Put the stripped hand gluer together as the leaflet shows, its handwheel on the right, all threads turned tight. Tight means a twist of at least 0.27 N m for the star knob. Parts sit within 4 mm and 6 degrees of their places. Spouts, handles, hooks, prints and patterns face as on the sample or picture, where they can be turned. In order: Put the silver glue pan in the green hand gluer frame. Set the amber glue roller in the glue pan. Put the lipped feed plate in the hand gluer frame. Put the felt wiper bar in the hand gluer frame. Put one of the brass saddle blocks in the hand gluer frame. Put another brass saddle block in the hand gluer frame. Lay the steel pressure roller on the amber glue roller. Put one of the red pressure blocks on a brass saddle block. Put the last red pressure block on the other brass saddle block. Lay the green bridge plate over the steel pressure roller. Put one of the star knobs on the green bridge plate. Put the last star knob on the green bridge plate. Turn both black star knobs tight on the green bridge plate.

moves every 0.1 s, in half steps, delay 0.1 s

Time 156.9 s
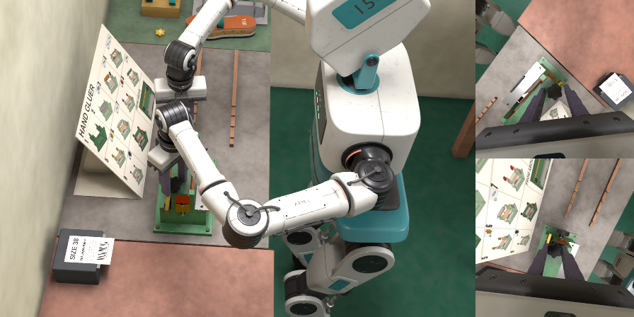C552 R482857554500600500599500515034e522780618 L481857507500600500439500421049e522801445

L500500500500412500500e502488498
L500500502500410500500
L498500502500410500500
L498500500500416500460
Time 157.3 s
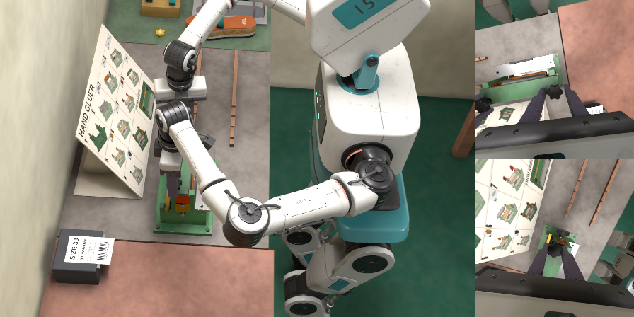C552 R482857554500600499599500515034e522780618 L481857507500600500502500400049e522799445

L500500500500448500460
L500500500500484500460
hold
L500502500500500500465
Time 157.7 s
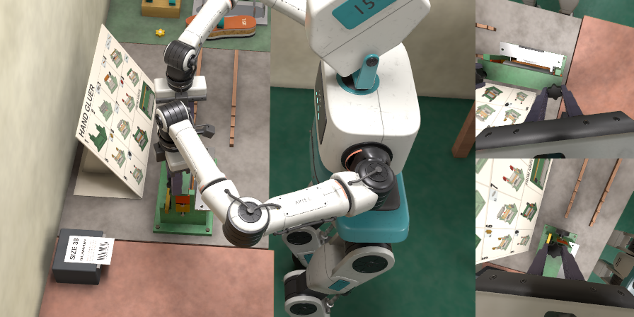C552 R482857554500600499599500515034e522780618 L481857507500600500533500405035e522799445

hold
L500502500500508500500
L500502500500546500500
L500502500500580500500
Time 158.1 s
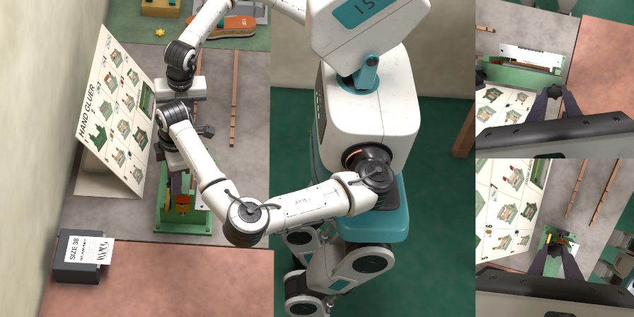C552 R482857554500600499599500515034e522780618 L481857507500600500526500403034e522799445

L500502500500560500500
hold
hold
hold
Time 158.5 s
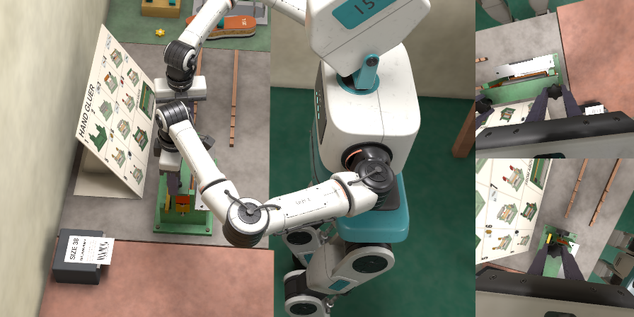C552 R482857554500600499599500515034e522780618 L481857507500600500491500400034e522800445

L500502500500546500500
L500502500500586500500
L500502500500562500500
hold
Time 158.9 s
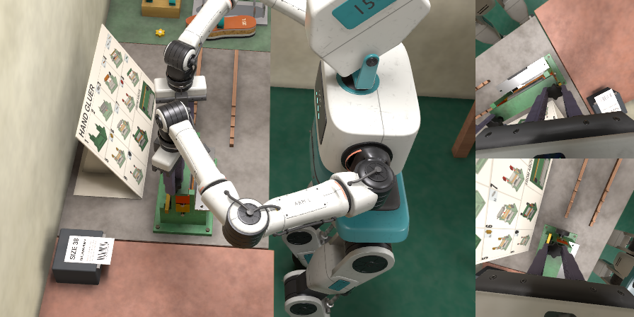C552 R482857554500600499599500514034e522780618 L481857507500600500455500411034e522800445

hold
hold
L500502500500500500515
hold
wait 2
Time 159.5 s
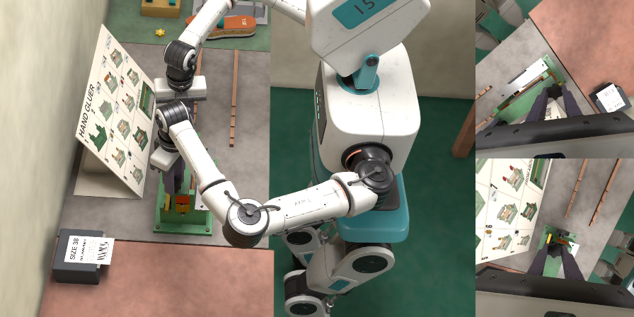C552 R482857554500600499599500514034e522780618 L481857507500600500451500413043e522800445

hold
hold
L500498500500480500500
L500498500500442500500
L500500500500416500500
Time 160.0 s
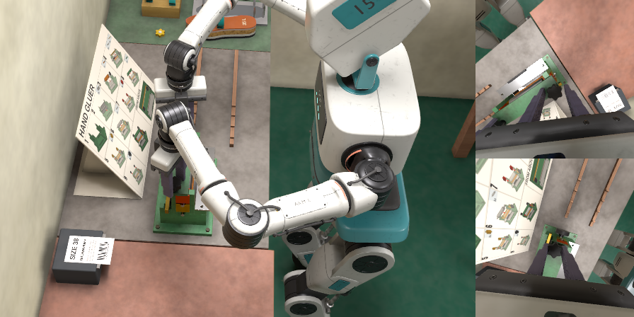C552 R482857554500600499599500514034e522780618 L481857507500600500457500410049e522800445

R498500502502500500500 L498500500500410500500
L498500500500410500500
L500500502500410498500e500492502
L500500502500430498460
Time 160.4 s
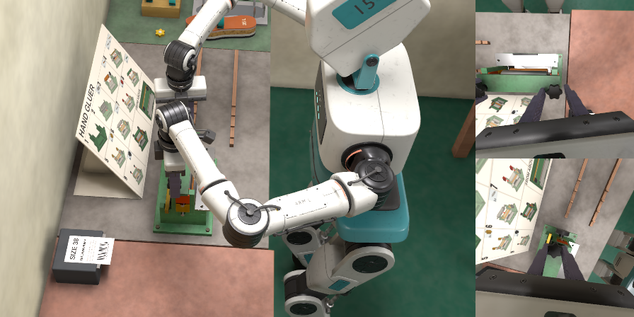C552 R482857554500600499599500514034e522780618 L481857507500600500531500405049e522799445

L500500500500468500460
L500502500500494500460
L500502500500500500460
L500500500500500500490
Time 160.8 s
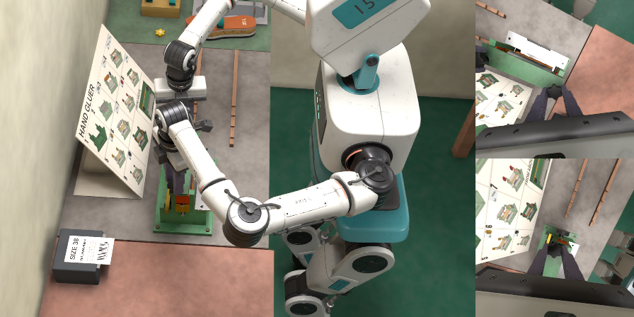C552 R482857554500600499599500514034e522780618 L481857507500600500552500414035e522799445

L500500500500500500490
L500502500500526500490
L500502500500570500500
L500502500500574500500
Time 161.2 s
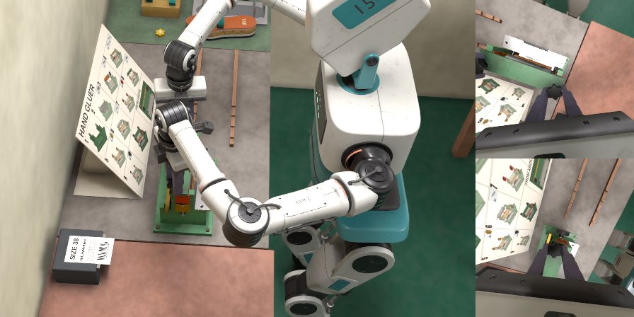C552 R482857554500600499599500514034e522780618 L481857507500600500538500407034e522799445

L500502500500538500500
hold
hold
hold
hold
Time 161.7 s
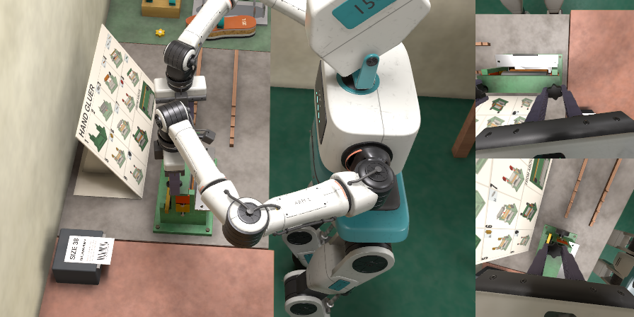C552 R482857554500600499599500514034e522780618 L481857507500600500512500401034e522800445

L500502500500546500500
L500502500500586500500
L500502500500560500500
L500502500500520500500
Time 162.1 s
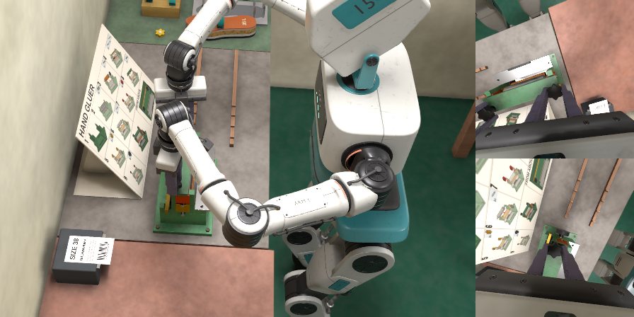C552 R482857554500600499599500514034e522780618 L481857507500600500474500403034e522800445

hold
hold
L500502500500546500500
L500502500500586500500
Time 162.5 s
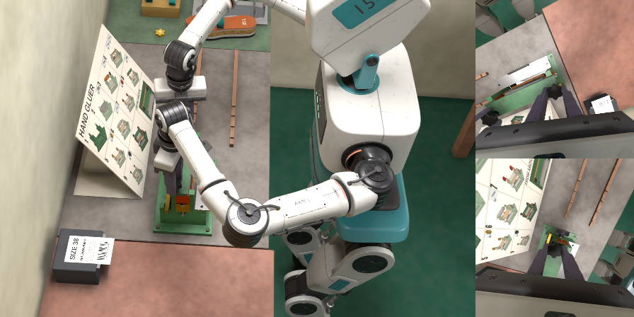C552 R482857554500600499599500514034e522780618 L481857507500600500466500406034e522800445

L500502500500560500500
L500502500500520500500
hold
hold
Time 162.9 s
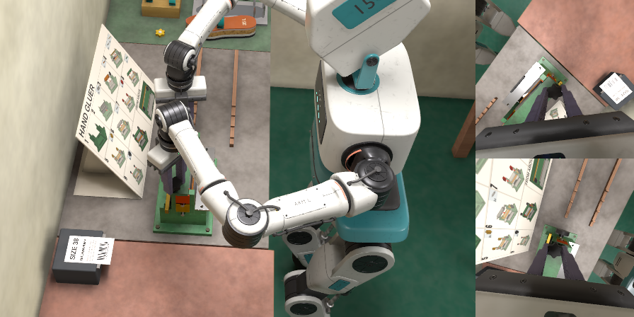C552 R482857554500600499599500514034e522780618 L481857507500600500435500424034e522801445

L500502500500502500515
hold
hold
hold
hold
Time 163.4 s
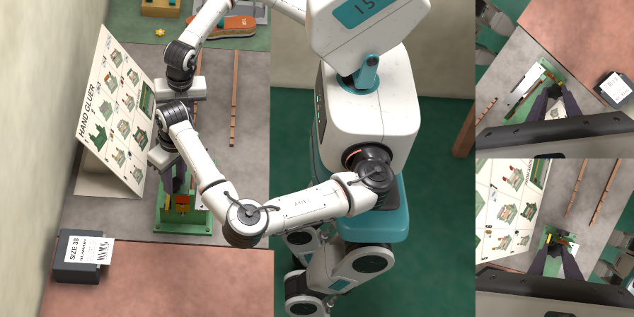C552 R482857554500600500599500514034e522780618 L481857507500600500435500424039e522801445

hold
L498498500500480500500
L498498500500442500500
L500500502500416500500e502490498
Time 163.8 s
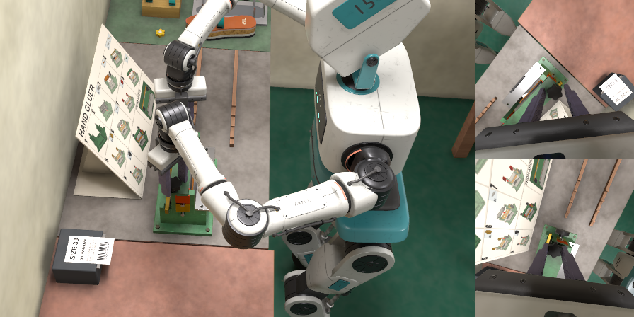C552 R482857554500600500599500514034e522780618 L481857507500600500439500421049e522801445

L500500502500410500500
L500500500500410500500
L498500500500410500500
L498500500500430500460
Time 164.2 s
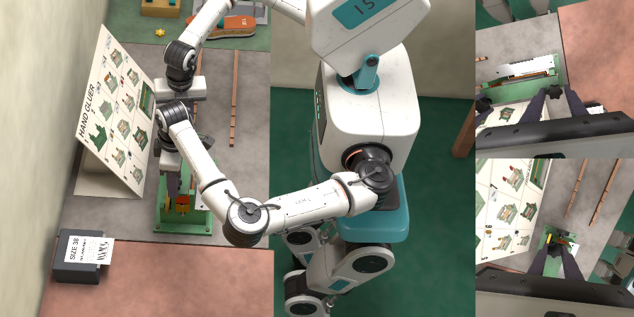C552 R482857554500600500599500514034e522780618 L481857507500600500501500400049e522799445

L500500500500468500460
L500500500500492500460
L500500500500500500460
hold
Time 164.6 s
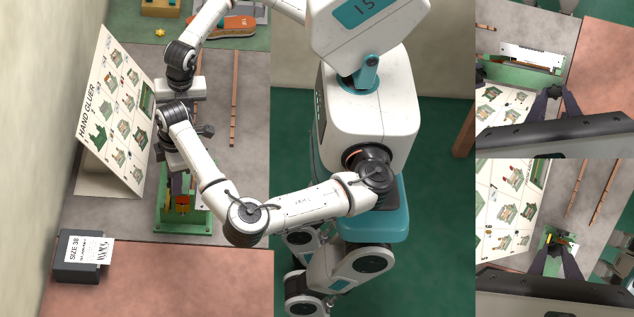C552 R482857555500600500599500514034e522780618 L481857507500600500533500406035e522799445

hold
L500500500500516500500
L500500500500542500500
L500500500500548500500
L500500500500528500500
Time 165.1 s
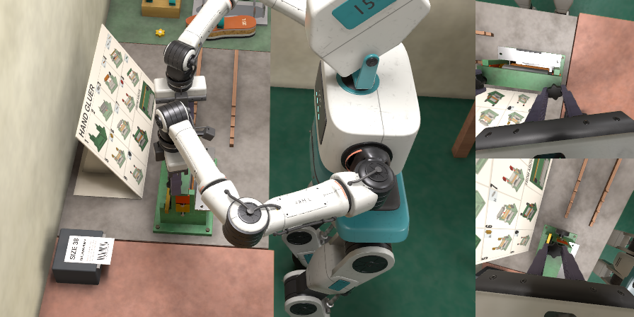C552 R482857555500600500599500514034e522780618 L481857507500600500520500402034e522799445

hold
hold
R498500502500500500516 L500500500500506500516
hold
hold
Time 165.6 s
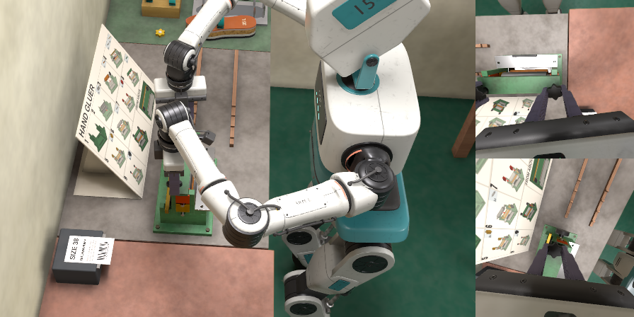C552 R482857554500600499599500514034e522780618 L481857507500600500510500400034e522800445

hold
hold
hold
R502498498 L500498500
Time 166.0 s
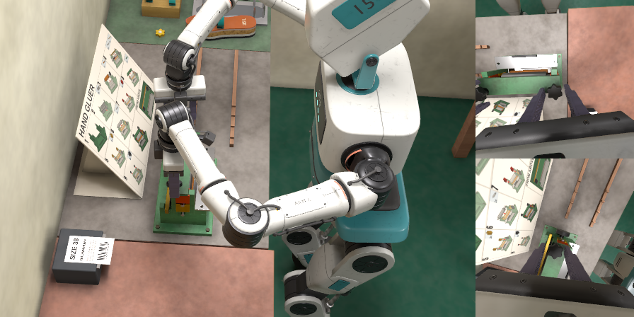C552 R481857555500600500599500514050e522780618 L481857507500600500508500400050e522800445

R502480500 L500480500
R506458503 L504458496
R519440514 L517440486
R532432525 L531432473
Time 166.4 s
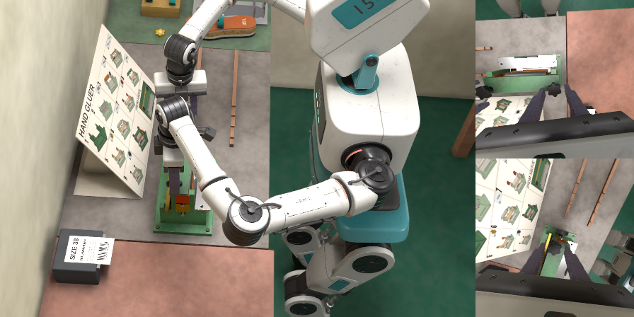C552 R483851555500600500599500514050e523778618 L482851506500600500507500400050e523798445

R534446527 L533448473
R530470523 L528470477e518476476
R515490511 L515488487e514482483
R504498502 L504498496e504492496
